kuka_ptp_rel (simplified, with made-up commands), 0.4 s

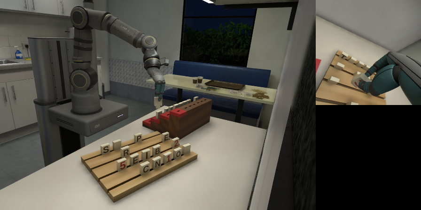R joints -28 -2 -14 117 -41 50 77, 461 16 1048, 0 -1 -100, 76 -65 1, 2, tips 13 28 104, 13 50 105, 5 37 53. Torso joints 550. Base. Camera 842 -627 1274, -48 81 -32, 85 52 4

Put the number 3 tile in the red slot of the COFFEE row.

PTP_REL {A1 -3.46, A2 -0.18, A3 3.48, A4 2.62, A5 3.55, A6 -9.72, A7 -12.64}
GRIP(0.0)
